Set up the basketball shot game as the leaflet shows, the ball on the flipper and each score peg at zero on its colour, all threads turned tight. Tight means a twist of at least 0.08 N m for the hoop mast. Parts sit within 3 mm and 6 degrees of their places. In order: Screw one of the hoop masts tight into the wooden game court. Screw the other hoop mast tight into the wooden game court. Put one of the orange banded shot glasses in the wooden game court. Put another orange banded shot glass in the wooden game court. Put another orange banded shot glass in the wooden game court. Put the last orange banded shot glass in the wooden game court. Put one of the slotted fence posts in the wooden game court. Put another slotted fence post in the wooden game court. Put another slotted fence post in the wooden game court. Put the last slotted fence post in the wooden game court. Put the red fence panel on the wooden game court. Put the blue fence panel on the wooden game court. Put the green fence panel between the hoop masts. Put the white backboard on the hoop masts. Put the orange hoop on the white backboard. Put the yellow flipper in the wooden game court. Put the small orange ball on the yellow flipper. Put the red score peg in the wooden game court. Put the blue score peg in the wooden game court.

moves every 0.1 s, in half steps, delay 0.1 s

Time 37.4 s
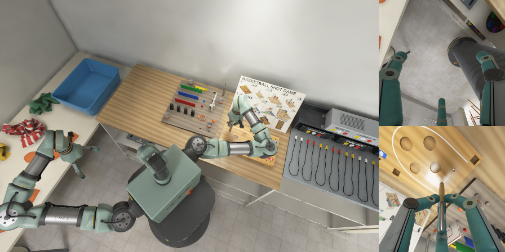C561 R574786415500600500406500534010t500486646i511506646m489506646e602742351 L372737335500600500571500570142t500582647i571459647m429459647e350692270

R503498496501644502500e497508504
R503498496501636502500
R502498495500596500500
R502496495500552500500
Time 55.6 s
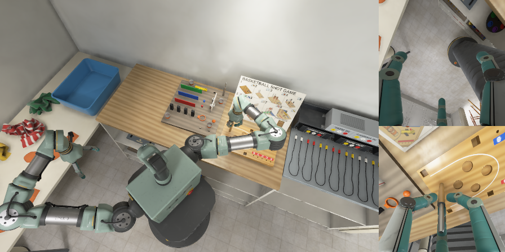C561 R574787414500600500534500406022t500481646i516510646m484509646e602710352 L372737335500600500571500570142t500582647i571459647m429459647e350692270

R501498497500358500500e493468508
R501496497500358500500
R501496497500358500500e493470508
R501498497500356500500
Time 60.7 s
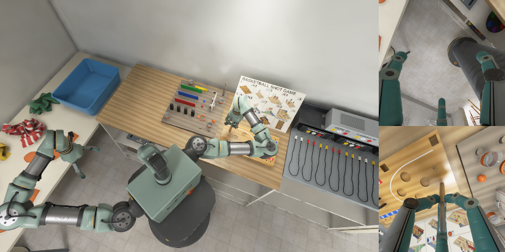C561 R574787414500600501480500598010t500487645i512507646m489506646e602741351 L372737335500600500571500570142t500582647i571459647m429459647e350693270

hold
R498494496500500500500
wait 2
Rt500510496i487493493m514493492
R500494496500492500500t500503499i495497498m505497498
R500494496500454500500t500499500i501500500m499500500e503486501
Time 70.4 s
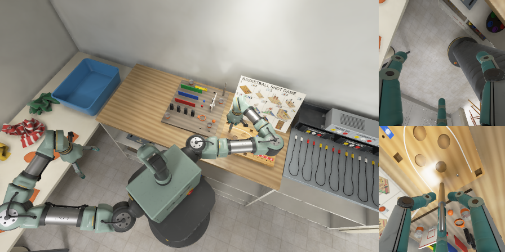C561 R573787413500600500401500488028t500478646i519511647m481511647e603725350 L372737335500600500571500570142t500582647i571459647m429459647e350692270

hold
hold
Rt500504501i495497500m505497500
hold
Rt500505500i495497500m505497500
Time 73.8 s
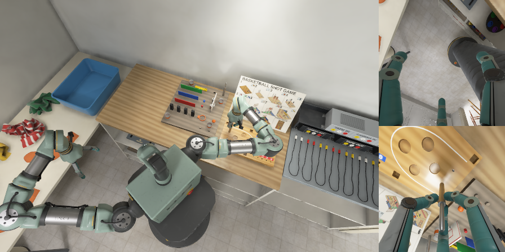C561 R573787413500600500404500527018t500483646i516505646m488512646e603729350 L372737335500600500571500570142t500582647i571459647m429459647e350692270

Rm496499500
hold
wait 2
R501488497
R501470497
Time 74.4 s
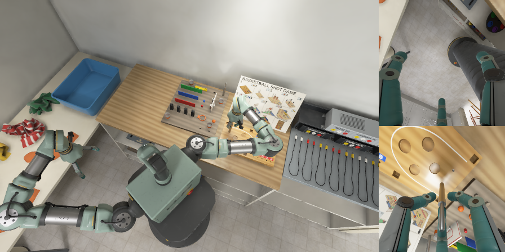C561 R573787413500600500404500526028t500478646i519510646m481511646e603728350 L372737335500600500571500570142t500582647i571459647m429459647e350692270

R501440497e502478504
R499410498
R498408523
R496432567
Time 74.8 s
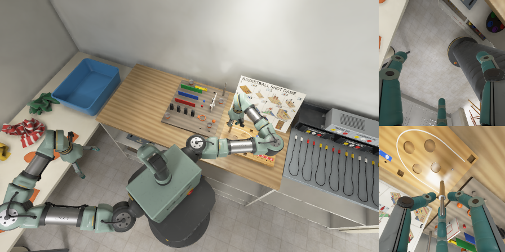C561 R573779414500600501404500526028t500478646i519511646m481511646e603725350 L372737335500600500571500570142t500582647i571459647m429459647e350692270

R496462610500498500500
R495482635500496500500
R496488641
R498490640502496499500e463494629
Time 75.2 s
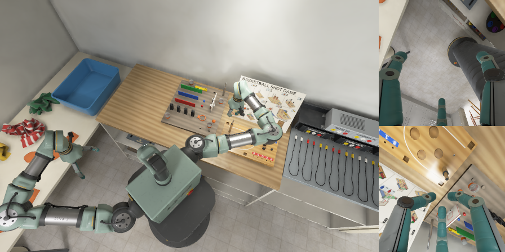C561 R572770431500600500403500525028t500478646i519511646m481511646e600718370 L372737335500600500571500570142t500582647i571459647m429459647e350692270

R496488637502496499500e455496627
R496488637e446502627
R496486637502496499500
R497486639
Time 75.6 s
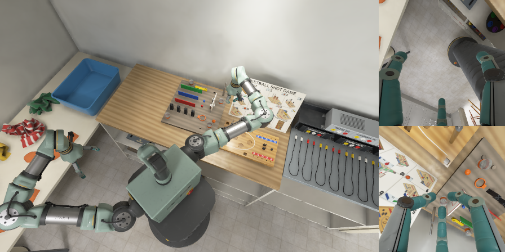C561 R572769453500600500403500523028t500478646i519511646m481511646e594717386 L372737335500600500571500570142t500582647i571459647m429459647e350692270

R497488634504496498500
R497488625
R498490614
R498496589502498499500
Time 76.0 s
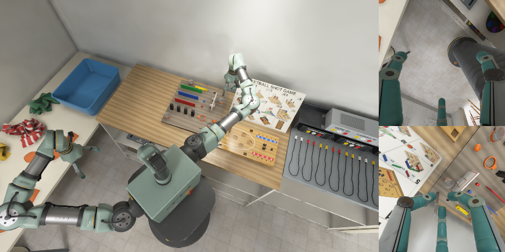C561 R570767479500600501402500521028t500478646i519511646m481511646e576722412 L372737335500600500571500570142t500582647i571459647m429459647e350692270

R498504566
R500510552500498500500
R500508543
R499514530501498497500
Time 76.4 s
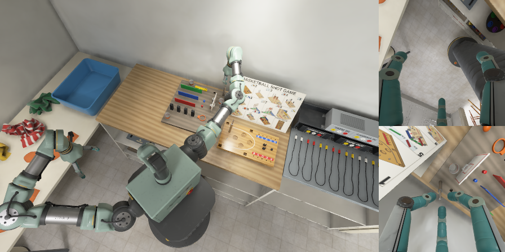C561 R570768490499600500402499520028t500478646i519511646m481511646e565726421 L372737335500600500571500570142t500582647i571459647m429459647e350692270

R500518513e480492513 Le500498504
R501518502
R503512496
hold
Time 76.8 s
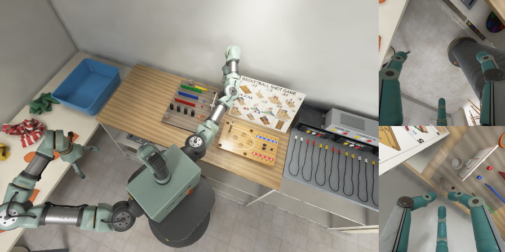C561 R570772494500600500402500519028t500478646i519511646m481511646e559725425 L372737335500600500571500570142t500582647i571459647m429459647e350692269

hold
hold
hold
hold
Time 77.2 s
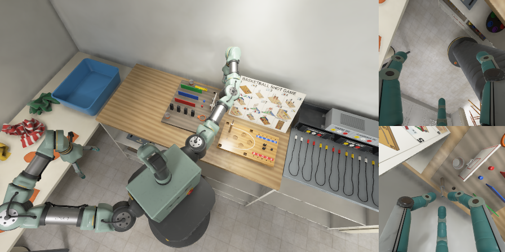C561 R570772494500600500402500519028t500478646i519511646m481511646e559725425 L372737335500600500571500570142t500582647i571459647m429459647e350692269

hold
R499496494
hold
R499496494
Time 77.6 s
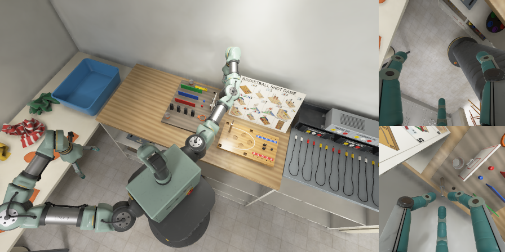C561 R570772494500600500402500519028t500478646i519511646m481511646e559725425 L372737335500600500571500570142t500582647i571459647m429459647e350692269

R499496494
hold
hold
R498516496
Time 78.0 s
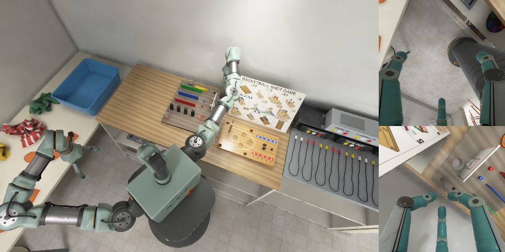C561 R570772494500600500402500520028t500478646i519511646m481511646e560725425 L372737335500600500571500570142t500582647i571459647m429459647e350692269

R498538496
R500568496
R500586496
R500586496
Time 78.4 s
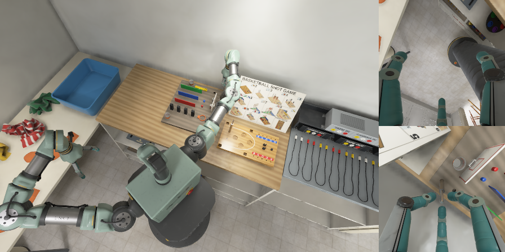C561 R570780494500600500402500519028t500478646i519511646m481511646e561727424 L372737335500600500571500570142t500582647i571459647m429459647e350692269

R500572496
R500544496
hold
hold
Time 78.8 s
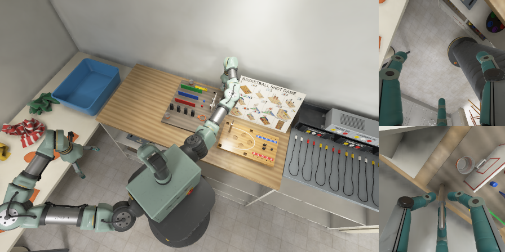C561 R570792494500600500402500520028t500478646i519511646m481511646e562731423 L372737335500600500571500570142t500582647i571459647m429459647e350692269

hold
Rt500503500i497499500m503498500
Rt500504500i496498500
Rm504498500
Rt500504500i496498500m504498500
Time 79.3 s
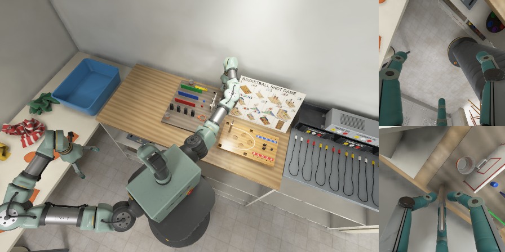C561 R570792494500600500402500520024t500480646i518510646m483510646e562732423 L372737335500600500571500570142t500582647i571459647m429459647e350692269

Rt500504500i496498500m504498500
Rt500504500i496498500m504497500
Rt500504500i496498500m504497500
Rt500504500i496498500m502499500
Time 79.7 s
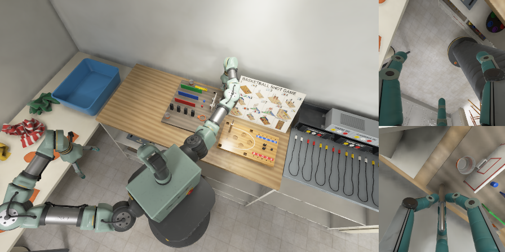C561 R570792494500600500402500519014t500485646i513507647m487508647e562732423 L372737335500600500571500570142t500582647i571459647m429459647e350692269

Rt500505498i493496496m507496496
Rt500511494i485491490m515491490
R500496496t500516490i479488485m521487485
R500486496m520488486
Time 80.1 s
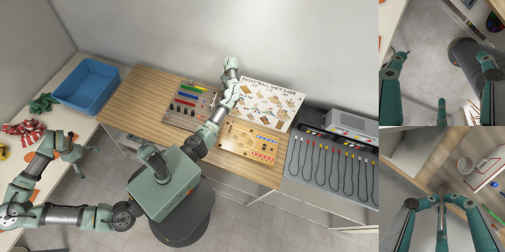C561 R570792494500600500402500519010t500487646i511506646m488507646e562732423 L372737335500600500571500570142t500582647i571459647m429459647e350692269

R500474496
R500464496i481489487
R500464496t500514492
R499472494
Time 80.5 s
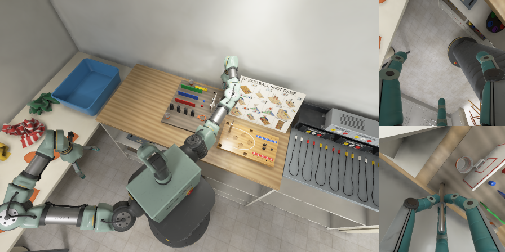C561 R570788494500600500402500519010t500487646i511506646m489507646e562731423 L372737335500600500571500570142t500582647i571459647m429459647e350692269

hold
hold
hold
R498480496
R498460496
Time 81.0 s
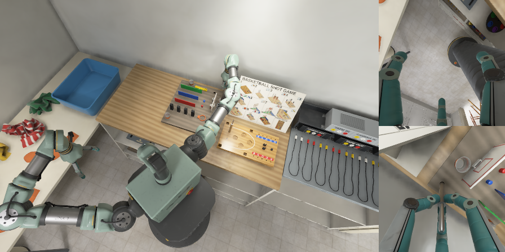C561 R570786494500600500402500520010t500487646i511506646m489507646e562730423 L372737335500600500571500570142t500582647i571459647m429459647e350692269

R496430488
R497414477
R494416458500492500500
R490434442500484500500
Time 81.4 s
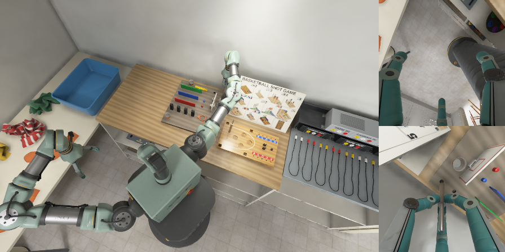C561 R569777493500600501402500520010t500487646i511506646m489507646e563727423 L372737335500600500571500570142t500582647i571459647m429459647e350692269

R487458423500472500500
R485478409498462501500
R483490396498456501500
R479494385499454503500e576480411
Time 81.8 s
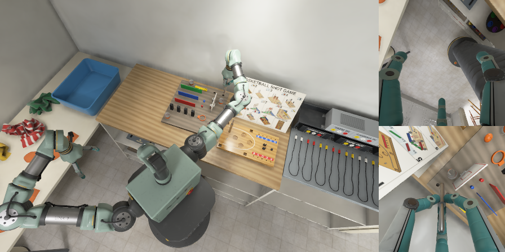C561 R568769482501600501400501506010t500487646i511506646m489507646e575723413 L372737335500600500571500570142t500582647i571459647m429459647e350692269

R478496379499456503500e570486408
R476498375499456503500e562494407
R479498376498456501500e554494409
R479498376498454501500e547498413
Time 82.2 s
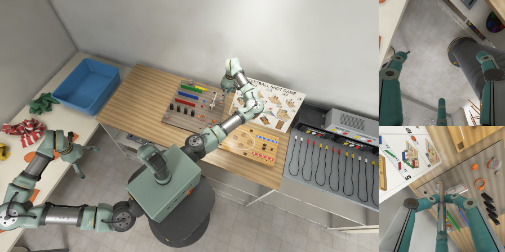C561 R565768463500600501402500480010t500487646i511506646m489507646e588720397 L372737335500600500571500570142t500582647i571459647m429459647e350692270

R480496378498454501500
R478498379498454501500
R478498379498454501500
R478498379498454501500
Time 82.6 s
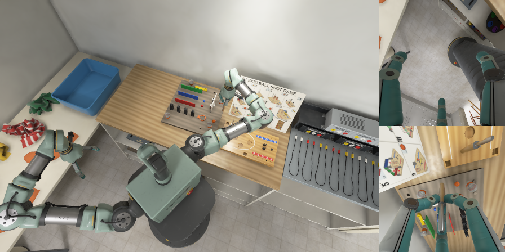C561 R562768443500600501411501455010t500487646i511506646m489507646e596719382 L372737335500600500571500570142t500582647i571459647m429459647e350692270

R480496382498456501500
R481496393498460501500e520502425
R485496409498466501500
R487498428498474501500
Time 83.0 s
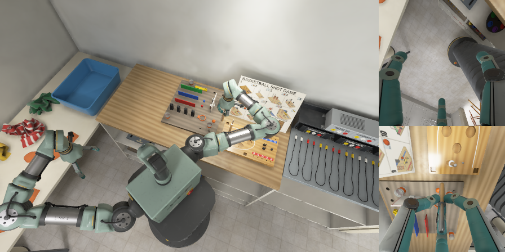C561 R558768423500600500425501434010t500487646i511506646m489507646e601718367 L372737335500600500571500570142t500582647i571459647m429459647e350692270

R492496454500484500500
hold
R499496494501498502500
hold
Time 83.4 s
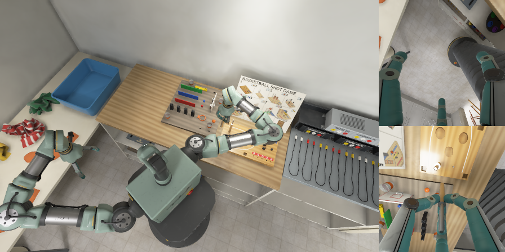C561 R557768414500600500434501425010t500487646i511506646m489507646e602719360 L372737335500600500571500570142t500582647i571459647m429459647e350692270

R501498497
B500500499
B501502489
B502506472
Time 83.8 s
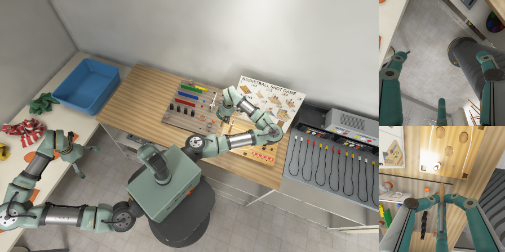C561 R557769414500600500434500425010t500487646i511506646m489507646e602719360 L372737335500600500571500570142t500582647i571459647m429459647e350692270

B503510455
Rt500515491m520490487 B504511448
B504509453
B503506469
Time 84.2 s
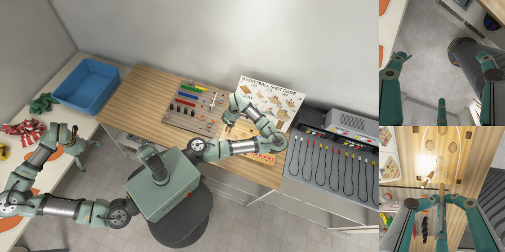C561 R566768402500600500425500434010t500487645i511506646m489507646e605719341 L374737346500600500579500561142t500582647i571459647m429459647e343692286

hold
hold
hold
hold
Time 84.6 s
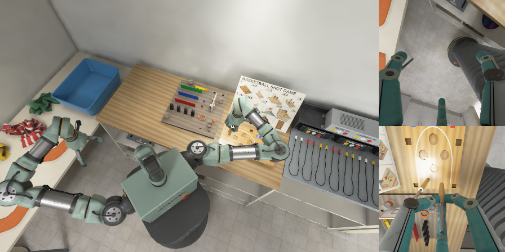C561 R569768398500600500423500437010t500487645i511506646m489507646e605719338 L374737350500600500581500558142t500582647i571459647m429459647e342692289

hold
hold
hold
hold
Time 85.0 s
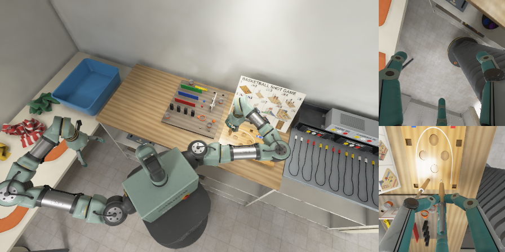C561 R569769398500600500423500437010t500487645i511506646m489507646e605719338 L374737350500600500581500558142t500582647i571459647m429459647e342692289

hold
hold
R499488498500496500500
R496484500500492500500
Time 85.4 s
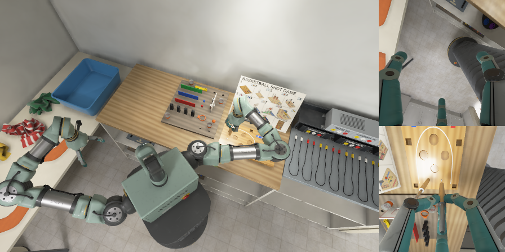C561 R569768399500600500423500436010t500487645i511506646m489507646e605719338 L374737350500600500581500558142t500582647i571459647m429459647e342692289

R492500502500484500500
R490528503500480500500
R492560502499484498500
R496578502
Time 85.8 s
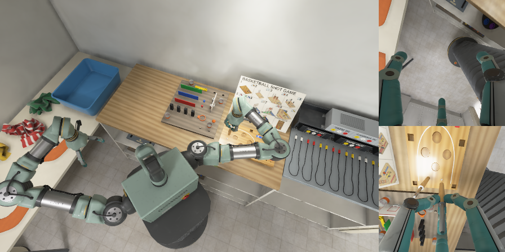C561 R568772399500600500430500429010t500487645i511506646m489507646e605719340 L374737350500600500581500558142t500582647i571459647m429459647e342692289

R499572498500498500500e501534506
R501552497
R501528497
R500512496
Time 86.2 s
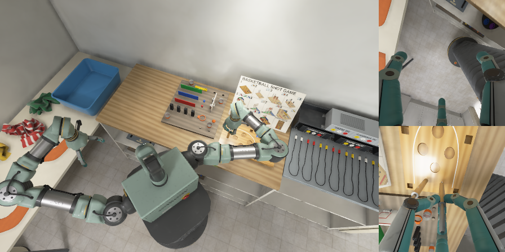C561 R568782400500600499430499428010t500487645i511506646m489507646e605723340 L374737350500600500581500558142t500582647i571459647m429459647e342692289

Rt500514492m519488487
R498498496
R499498498
hold
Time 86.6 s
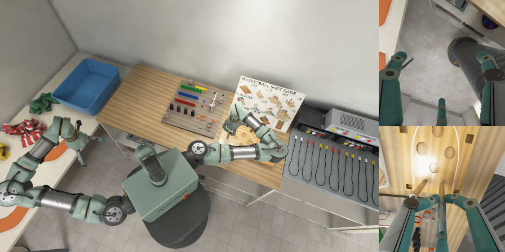C561 R568783399500600500430500428010t500487645i511506646m488507646e605724340 L374737350500600500581500558142t500582647i571459647m429459647e342692289

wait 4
R501496497
hold
hold
hold
R501500497
R501504497
R501508497
